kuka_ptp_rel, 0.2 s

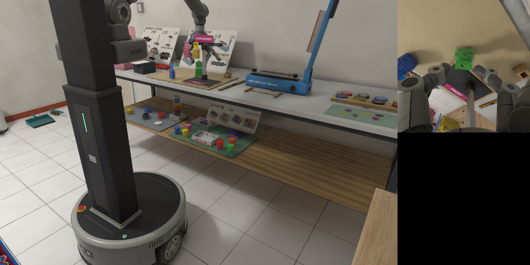R joints -5 53 -6 78 -13 65 33, 689 10 893, -10 -1 -99, 61 -79 -5, 44, tips 0 -37 176, 30 127 155, 0 30 178, -30 126 155. Torso joints 801. Base. Camera -726 -960 1211, 74 51 -43, 56 -83 -2

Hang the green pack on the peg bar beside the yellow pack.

PTP_REL {A1 0.03, A2 0.65, A3 0.04, A4 -0.21, A5 0.20, A6 -0.52, A7 0.16}
GRIP(44.1)
